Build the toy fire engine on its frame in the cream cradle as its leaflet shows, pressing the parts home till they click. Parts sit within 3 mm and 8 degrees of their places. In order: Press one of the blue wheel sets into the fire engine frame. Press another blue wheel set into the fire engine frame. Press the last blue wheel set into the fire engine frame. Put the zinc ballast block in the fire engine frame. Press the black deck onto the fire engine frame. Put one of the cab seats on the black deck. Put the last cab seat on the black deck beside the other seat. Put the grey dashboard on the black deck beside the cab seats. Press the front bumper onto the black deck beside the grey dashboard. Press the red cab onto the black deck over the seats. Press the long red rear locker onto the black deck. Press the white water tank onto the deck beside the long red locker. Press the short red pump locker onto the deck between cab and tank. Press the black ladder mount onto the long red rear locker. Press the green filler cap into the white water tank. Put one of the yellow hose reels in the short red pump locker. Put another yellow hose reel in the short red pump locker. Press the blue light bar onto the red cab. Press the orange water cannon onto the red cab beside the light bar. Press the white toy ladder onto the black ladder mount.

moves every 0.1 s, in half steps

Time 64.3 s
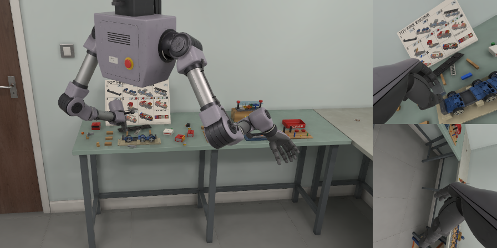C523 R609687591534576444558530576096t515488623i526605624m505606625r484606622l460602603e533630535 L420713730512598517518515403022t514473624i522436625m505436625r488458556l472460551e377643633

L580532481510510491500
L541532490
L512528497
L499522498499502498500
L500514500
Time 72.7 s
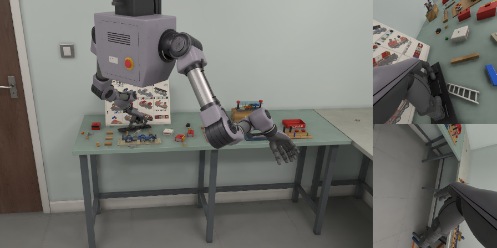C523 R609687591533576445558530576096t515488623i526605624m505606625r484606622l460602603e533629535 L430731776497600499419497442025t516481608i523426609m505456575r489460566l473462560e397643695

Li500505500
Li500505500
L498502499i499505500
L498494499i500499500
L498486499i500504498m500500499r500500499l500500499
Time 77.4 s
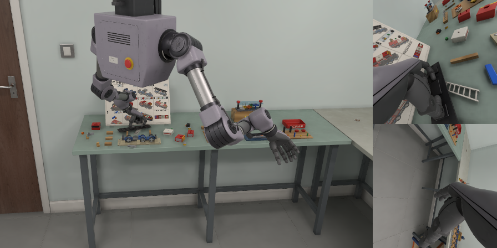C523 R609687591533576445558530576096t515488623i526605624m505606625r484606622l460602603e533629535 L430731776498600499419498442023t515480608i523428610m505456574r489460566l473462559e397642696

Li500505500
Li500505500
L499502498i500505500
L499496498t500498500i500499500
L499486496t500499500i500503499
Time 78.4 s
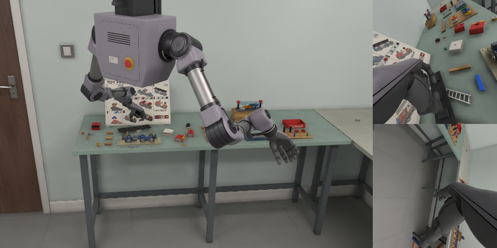C523 R609687591533576445558530576096t515488623i526605624m505606625r484606622l460602603e533629535 L432718769498600500415498447011t516473608i522438608m505456573r489460565l473462558e386643688

L527476407499520498500t500497501i500503502
L516492439499512498500t500496500i500504500m500500501
Lt500496500i500505500
Lt500496500i500505500
L501500502i500505500
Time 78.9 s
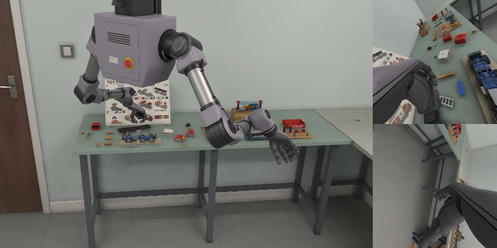C523 R609687591533576445558530576096t515488623i526605624m505606625r484606622l460602603e533629535 L435716759499600500412499453002t516468609i522444610m505456574r489460566l473462559e380643680

Lt500496500i500505500
L500500500t500496500i500505500
Lt500496500
L499498502t500499500i501495500
L496492509500498500500t500504500i501490500
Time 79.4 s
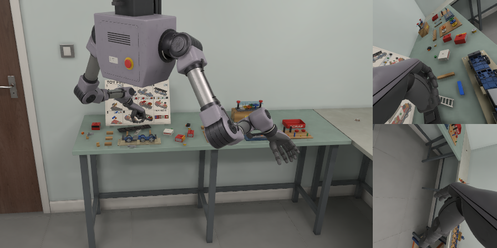C523 R609687591533576444558530576096t515488623i526605624m505606625r484606622l460602603e533629535 L435716759499600500412499453000t516463609i521449610m505456574r489460566l473462559e380643680

L494486523501494502500t500508500i501487500
L487494549501490502500t500511500i501488500
L481510572501484502500t500512501i501488500
L481534572501484502500t500512500i501489500
L486552554501488502500t500509501i501492500
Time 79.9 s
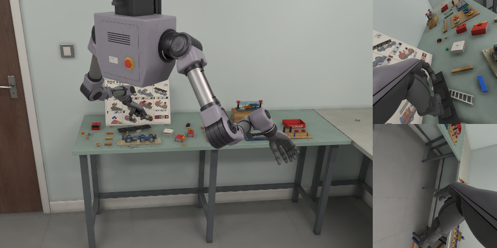C523 R609687591533576445558530576096t515488623i526605624m505606625r484606622l460602603e533629535 L430719773498600499418498443023t516479609i523428610m505456574r489460566l473462559e385642689

L494552529t500505500
L498538509t500502499i500498500
L500524500
L499512498
hold
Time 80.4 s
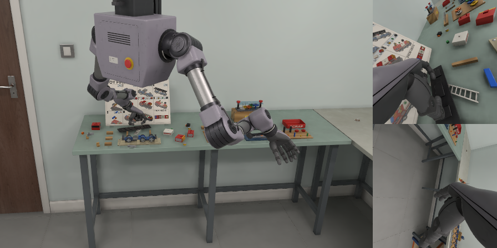C523 R609687591533576444558530576096t515488623i526605624m505606625r484606622l460602603e533629535 L430727776497600499418498442027t516483608i523425610m505456574r489460566l473462559e393643693

hold
L500500500
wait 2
L501510502
L501522504499498498500
L501524504
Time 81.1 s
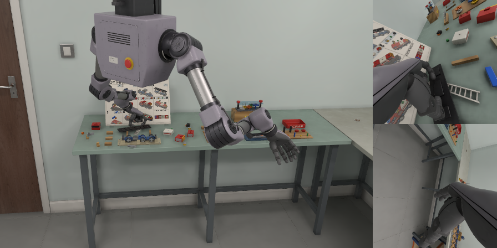C523 R609687591533576444558530576096t515488623i526605624m505606625r484606622l460602603e533629535 L430730776498600499419498441027t516483608i523425610m505456574r489460566l473462559e395643694

L500522500
hold
L499504498
hold
Lt500500501
hold
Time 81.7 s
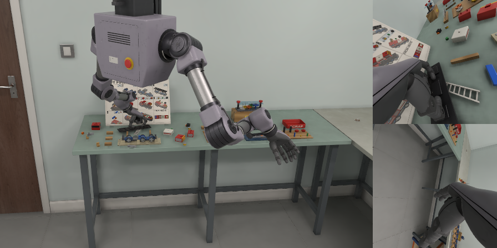C523 R609687591533576445558530576096t515488623i526605624m505606625r484606622l460602603e533629535 L430731776498600499419498441027t516483608i523425610m505456574r489460566l473462559e397643695

hold
L497504497t500495500i500503500
Lt500494500i500505500
hold
Lt500496500i500505500
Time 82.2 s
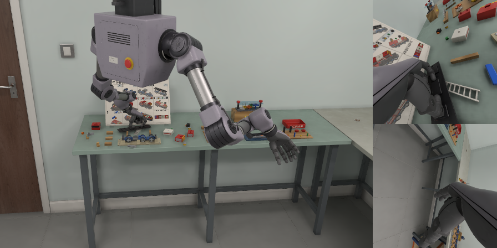C523 R609687591533576445558530576096t515488623i526605624m505606625r484606622l460602603e533629535 L430731776498600499419498441022t516479608i523429610m505456574r489460566l473462559e397643695

Li500505500
Li500505500
L499496498t500502500i500501500
L499486496t500497499i500503498m500500498r500500499l500500499
L498472499t500497499i500503498m500500497r500500497l500500498
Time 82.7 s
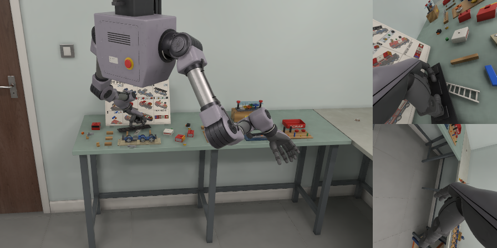C523 R609687591533576445558530576096t515488623i526605624m505606625r484606622l460602603e533629535 L430731776498600499419498441019t515478608i523433610m505456574r489460566l473462559e396643694

L499462496t500495499i499505498m500500497
L506446477500506500500t500500501i500500501m500500501r500500501l500500501
L513440451500512500500t500498501i500502502
L522452417499518498500t500497501i500503502
L531474391499522498500t500496500m500500501
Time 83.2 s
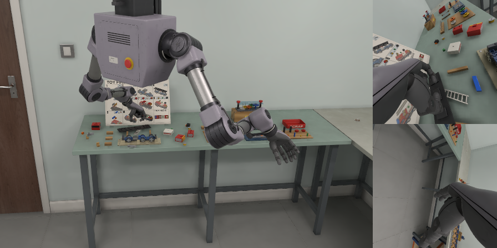C523 R609687591533576445558530576096t515488623i526605624m505606625r484606622l460602603e533629535 L432717767498600500415498448012t516474609i522437610m505456574r489460566l473462559e383643685

L525490414499518498500t500495500i500505500
L512500461t500496500i500505500
Li500505500
Lt500497500i500505500
L500500500t500497500i500506500
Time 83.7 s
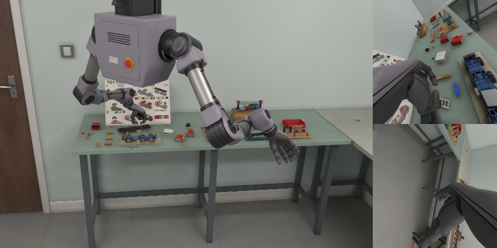C523 R609687591533576445558530576096t515488623i526605624m505606625r484606622l460602603e533629535 L436716755499600500411499455003t516468609i522444610m505456574r489460566l473462559e379644677

L500500500t500496500i500506500
Lt500496500
Lt500496500
Lt499501504i500495506m500500505
Lt499512512i502477515m500498520
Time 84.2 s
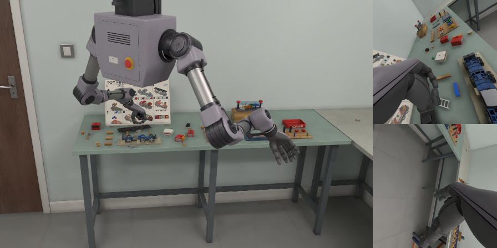C523 R609687591533576444558530576096t515488623i526605624m505606625r484606622l460602603e533629535 L436716755499600500411499455000t515463610i521449611m505456575r489460566l473462559e379644677

Lt499533516i504457516m500477542
Lt501539512i504454508m500445545
Lt501534503m500447530
Lt501520497m500463509
Lt500510497i501494498m500482499
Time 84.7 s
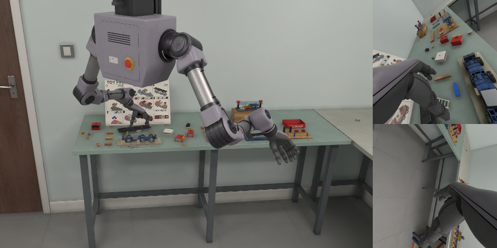C523 R609687591533576444558530576096t515488623i526605624m505606625r484606622l460602603e533629535 L436716755499600500411499455089t515506625i526398626m505406626r489460566l473462559e379644677

Lm500491500
Lt500502500m500494500
hold
L498498501500498500500t500491502i500503501m500504500
L497490503500490500500t500488502i499507501m500508500
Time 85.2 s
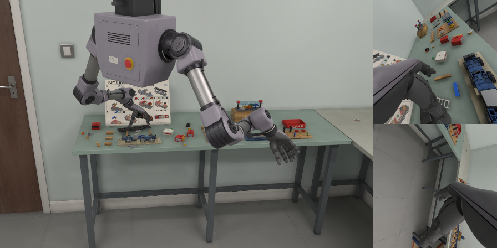C523 R609687591533576444558530576096t515488623i526605624m505606625r484606622l460602603e533629535 L436716755499600500411499454096t515511623i526396625m505394625r489460566l473462559e379644677

L494484508500478500500t500486501i499510500m500511500
L489488513502460501500t500490500i499509499m500511500
L484498517502446501500m500511500
L481504520502436499500i500504499m500511500
L478504523500430500500t500500498i500505500m500505500
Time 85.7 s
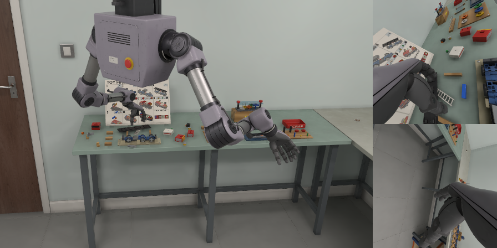C523 R609687591533576444558530576096t515488623i526605624m505606625r484606622l460602603e533629535 L432714759499600500436499423071t515496625i525409625m505411625r489460566l473462559e380645672

L478504523501430502500t500499499i499506500m500504500
L480506524503428503500t500496500i500505500
L482506524503430503500t500499500i500501500m500501500
L480506524501428502500t500493500i500504500m500504499r500500499l500500499
L478506525501428502500t500499500i500501500m500501500r500501500l500501500
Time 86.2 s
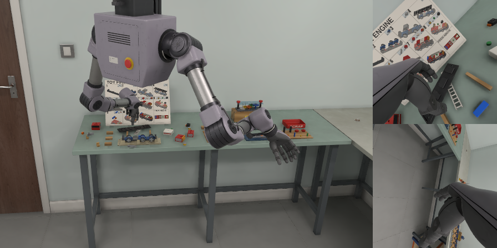C523 R609687591533576444558530576096t515488623i526605624m505606625r484606622l460602603e533629535 L427715765499600499495499400063t515493624i524415625m505416625r489460566l473462559e390650670

L478510525501430504500t500497500i500502500m500501500
L481518522501434504500i500499500m500499500l500500501
L484526517501448502500m500499500
L490532509501470502500r500499500
L495530504501488502500
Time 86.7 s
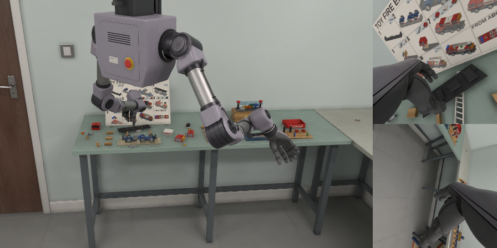C523 R609687591533576445558530576096t515488623i526605624m505606625r484606622l460602603e533629535 L422720771498600498544499410060t515490624i524416625m505416625r489460566l473462560e402651676

L500520500
L500510500
L500504500
hold
hold
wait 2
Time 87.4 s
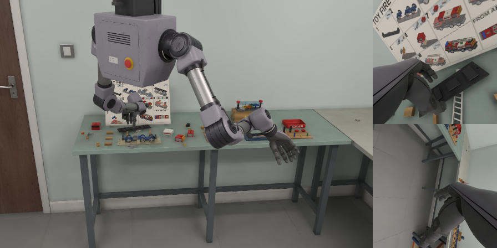C523 R609687591533576445558530576096t515488623i526605624m505606625r484606622l460602603e533629535 L422723771498600499545500411060t515490624i524416625m505416625r489460566l473462560e403651677

L500514500
L498528501499500498500
L500532500
L500528500
L500516500
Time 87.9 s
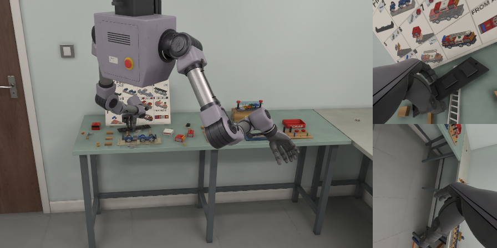C523 R609687591533576444558530576096t515488623i526605624m505606625r484606622l460602603e533629535 L422730771498600498545499410060t515490624i524416625m505416625r489460566l473462560e406651678

hold
hold
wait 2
Lt500496500i500504500m500503500
L501500502t500495500i499505500m500505500
Li499505500
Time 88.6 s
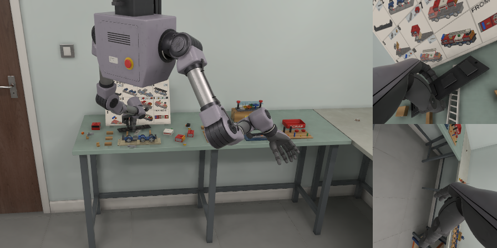C523 R609687591533576444558530576096t515488623i526605624m505606625r484606622l460602603e533629535 L422730771498600498545499411053t515487624i524420625m505419625r489460566l473462560e406651679

Lt500496500i500505500m500505500
Lt500496500i500505500m500505500
Lt500501500i500500501m500505500
Lt500495500i500501500m500501500r500500499l500500499
Lt500488499i500504500m500503499r500500497l500500497
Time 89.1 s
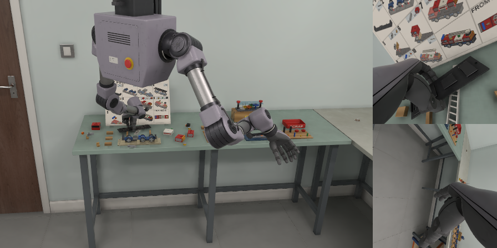C523 R609687591533576444558530576096t515488623i526605624m505606625r484606622l460602603e533629535 L422730771498600498545499411050t515487625i523422626m505422626r489460566l473462560e406651679

Lt501482497i499508498m500505498
Lm500507498r500500497
Lt501483497i499510498m500509498r500500497l500500498
Ll500500498
Li499509499r500500497l500500498
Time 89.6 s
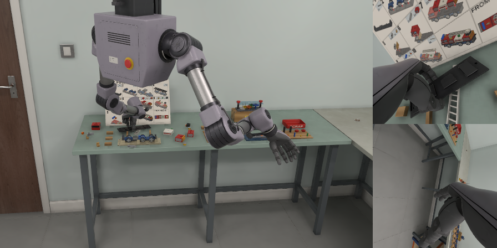C523 R609687591533576444558530576096t515488623i526605624m505606625r484606622l460602603e533629535 L422730771498600498545499411047t515484624i523422625m505422625r489460561l473462556e406651679

Lr500500497l500500498
L500496500
L500488500r500499497l500499498
L500478500
L500472500
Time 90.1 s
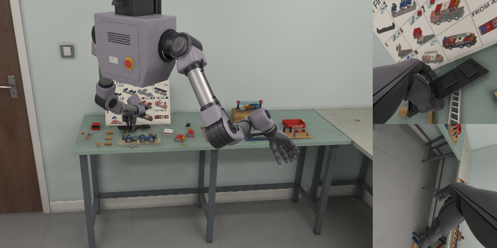C523 R609687591533576444558530576096t515488623i526605624m505606625r484606622l460602603e533629535 L422727771498600498545499411047t515484624i523422625m505422625r488459557l473462553e405651678

L503460489499502498500r500499499l500499498
L508450469500508500500
L516454439500514500500
L527468411499520498500
L531484391499524498500t502489498i499510499m500505499r500499500l500499499
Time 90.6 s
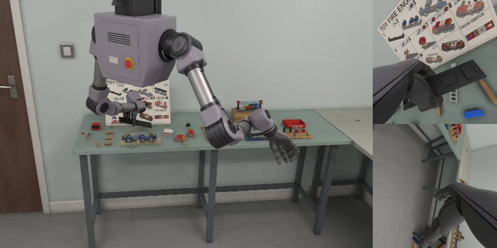C523 R609687591533576444558530576096t515488623i526605624m505606625r484606622l460602603e533629535 L425717759499600499536499407035t515477623i523425625m505430623r488458556l472461551e397652665

L533496384501526498500i499511499
L531502391501524498500t503489498m500503500
L528506401499522498500t503487498i499510499m500503500
L521510421500518500500t503486497
L512514455500512500500
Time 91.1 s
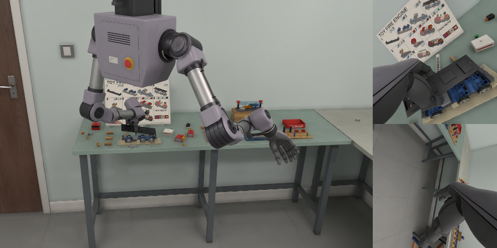C523 R609687591533576444558530576096t515488623i526605624m505606625r484606622l460602603e533629535 L433717731499600500515501401024t518471623i523430625m505435623r488457556l472460550e397651639

L508516477t498488497m500501500
L504512491t499493499i500506499m500503500
L501508496499502498500m500504500
L501504498t500495500i500504500
Li500503500m500503500
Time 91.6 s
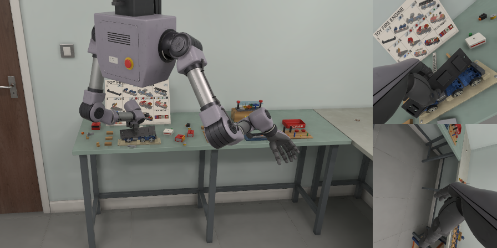C523 R609687591533576444558530576096t515488623i526605624m505606625r484606622l460602603e533629535 L434719729500600500513500401007t517461621i522439624m505439623r488457556l472460550e397650636

Lt499501501
Lt499504501i500501500m500500501l500500501
Lt499504501r500501501
Lt499503501i500500501l500501502
Lr500501502
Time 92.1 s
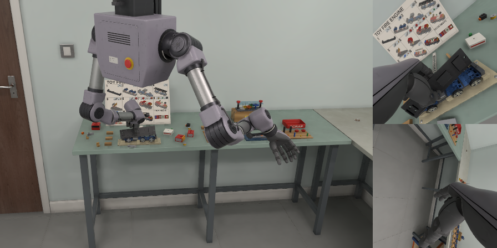C523 R609687591533576445558530576096t515488623i526605624m505606625r484606622l460602603e533629535 L434719729500600500513500401010t516464623i522439624m505440624r488458557l472460552e397650636

Ll500501502
Li500501500r500501502
Lm500501500
Ll500500501
L500498500r500500501
L500492500
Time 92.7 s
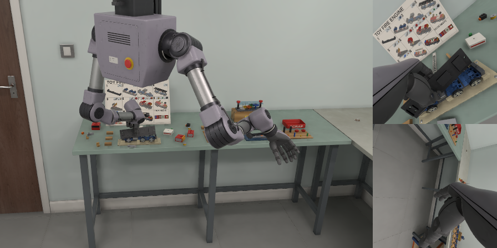C523 R609687591533576444558530576096t515488623i526605624m505606625r484606622l460602603e533629535 L434719729500600500513500401010t516465623i522440625m505440624r488459559l473461554e397650636

L500484500
L499480498496500499500t500499500
L501480498491500498500t500498500i500501499
L501486498485500498500t500497499i500502499m500501500
L501492498483500499500r500499499l500500499
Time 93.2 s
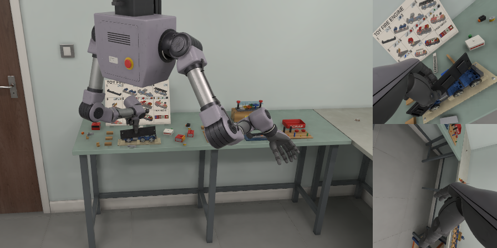C523 R609687591533576444558530576096t515488623i526605624m505606625r484606622l460602603e533629535 L434715728501600494513493401008t516464623i522441624m505441624r488459560l473461554e396650637

L499496498480500497500t500498500r500499498
L499498498480500497500t500501501m500500501r500500499
L499498498485500498500
L501498498489500499500i500501500r500501501l500500501
L502498499492500500500t500499500m500501500
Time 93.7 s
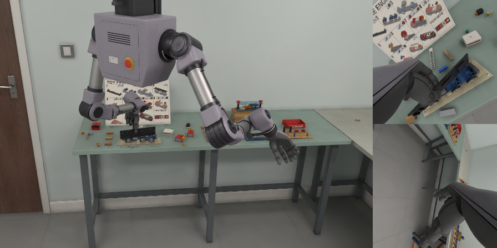C523 R609687591533576445558530576096t515488623i526605624m505606625r484606622l460602603e533629535 L434714727503598479513479403009t516464624i522441624m505441625r488459559l473461553e395651642

L500498500494500500500r500500501
Li500502500
L498500499498500501500r500500501
L500500500498500501500m500501500
L500500500t499499500
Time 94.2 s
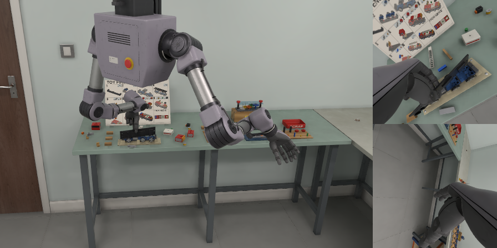C523 R609687591533576444558530576096t515488623i526605624m505606625r484606622l460602603e533629535 L434714727503597476513476404007t516464624i521442625m505442625r488459560l473461554e395651644

hold
Lt500498500
Li500502500m500501500
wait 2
Lt499498499i500503499
Lm500501499
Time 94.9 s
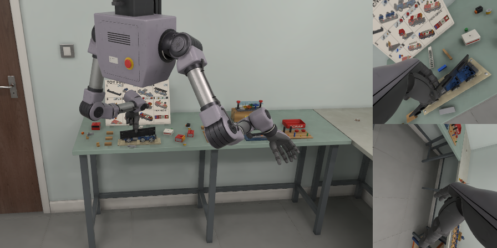C523 R609687591533576445558530576096t515488623i526605624m505606625r484606622l460602603e533629535 L434714727503597476513476404005t516463624i521442625m505444625r488459560l473461554e395651644

hold
L500502500502500499500i500502500m500501500
L500502500506496500500t499500500i500501500m500498501r500501502l500501502
L500502500509490502500t500503500i500497500m500496501r500501504l500501504
L502504499511488503500t500505501i500496500m500494501r500501505l500501504
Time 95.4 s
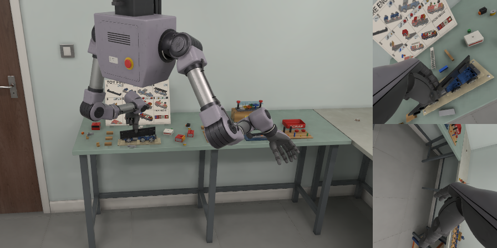C523 R609687591533576444558530576096t515488623i526605624m505606625r484606622l460602603e533629535 L434714727504598481517480403008t515464624i521442625m505442625r489460563l473462557e396651642

L502504499513488502500r500500504l500501504
L502504499516488504500
L502504501516488504500r500500501l500500501
L504502501514488504500
L504502501513488502500
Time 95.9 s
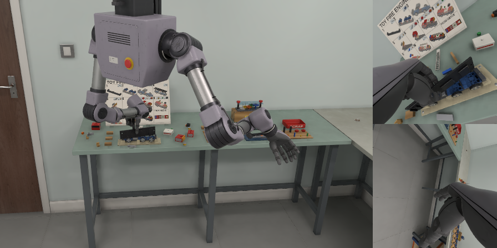C523 R609687591533576444558530576096t515488623i526605624m505606625r484606622l460602603e533629535 L435715728501600494528494404014t515468625i522439625m505438626r489460566l473462560e401651637

L504502501513490502500
L502502499511492503500
hold
hold
hold
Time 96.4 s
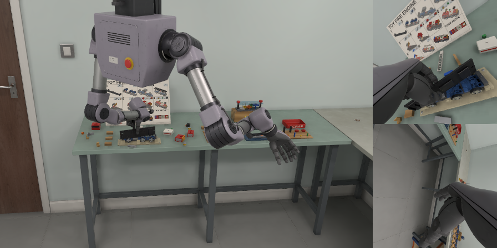C523 R609687591533576444558530576096t515488623i526605624m505606625r484606622l460602603e533629535 L435716728500600500533500406014t515468625i522439625m505438626r489460566l473462560e403651635

Lt500497500i500502500m500503500
Lt500494500i500505500m500505500
Lm500506500
L500500500500498500500t500495500i500505500m500506500
Lt500495500i500505500m500506500
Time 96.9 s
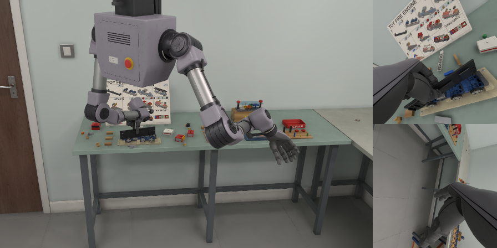C523 R609687591533576445558530576096t515488623i526605624m505606625r484606622l460602603e533629535 L435716728500600500533500406003t515462625i521444625m505445626r489460566l473462560e403651635

Lt500495500i500505500m500503500
Lt500497499i500501500m500502499
Lt501488495i500504497m500506496r500500498l500500498
Lt502480491i499509496m500510494r500500497
Lt503477490i499511495m500512494l500500497
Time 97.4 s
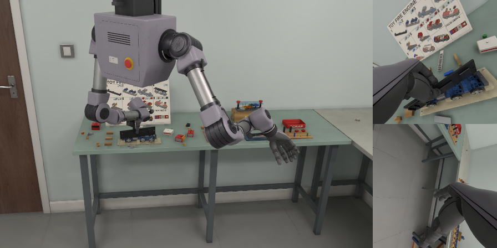C523 R609687591533576444558530576096t515488623i526605624m505606625r484606622l460602603e533629535 L435716728500600500534500406000t515460624i521446625m505446625r489460564l473462558e403651635

Lr500500497
Lm500512494r500500497l500500498
L500500500l500500498
Lr500500497l500500498
hold
Lr500499497l500499498
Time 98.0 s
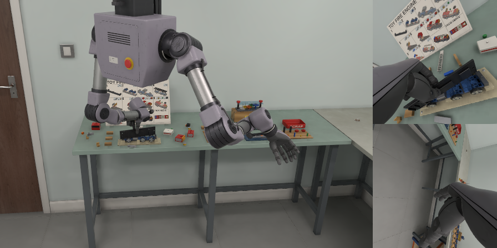C523 R609687591533576445558530576096t515488623i526605624m505606625r484606622l460602603e533629535 L435716728500600500534500406000t515460624i521446625m505446626r489460559l473462554e403651635

hold
hold
L500498500r500499498l500499498
L500492500
L500486500
L500484500
